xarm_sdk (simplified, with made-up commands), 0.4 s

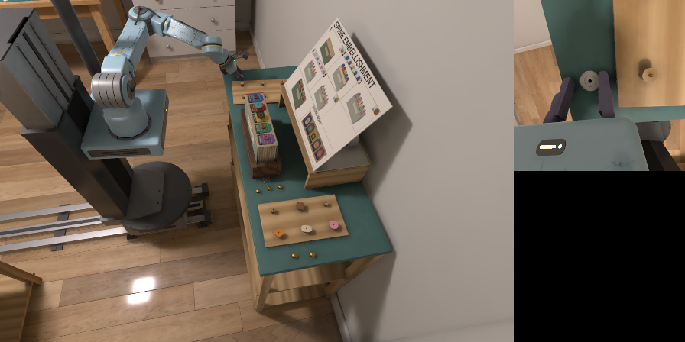R 516 257 815, 58 5 -81, 9 -100 0, 39. Base. Camera 459 -832 1670, 8 55 -83, 99 -9 4
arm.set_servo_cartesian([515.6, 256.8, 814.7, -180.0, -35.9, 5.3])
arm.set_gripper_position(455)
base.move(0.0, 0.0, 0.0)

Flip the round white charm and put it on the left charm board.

arm.set_servo_cartesian([516.2, 256.9, 817.7, -180.0, -36.0, 5.4])
arm.set_gripper_position(278)
base.move(0.1, 0.0, 0.0)
